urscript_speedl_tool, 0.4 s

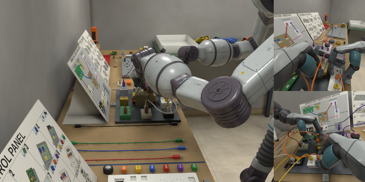R 131 517 1411, -3 73 -68, -99 8 13, 12, tips 22 36 153, 23 81 155, 9 54 93. L 50 487 1391, 38 86 33, 68 -2 -73, 11, tips 21 -36 153, 23 -81 155, 9 -54 93. Base. Camera 582, 0 34 94, 100 0 0

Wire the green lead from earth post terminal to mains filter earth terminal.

speedl(in_tool([0.008, 0.000, -0.158, 0.00, 0.00, 0.00]), a=5) # right
rq_move(230) # right
set_thumb([0.000, 0.000, 0.000]) # right
set_index([0.000, 0.000, 0.000]) # right
set_middle([0.000, 0.000, 0.000]) # right
speedl(in_tool([0.004, 0.000, -0.084, 0.00, 0.00, 0.00]), a=5) # left
rq_move(231) # left
set_thumb([0.000, 0.000, 0.000]) # left
set_index([0.000, 0.000, 0.000]) # left
set_middle([0.000, 0.000, 0.000]) # left
set_base([0.000, 0.000, 0.000])
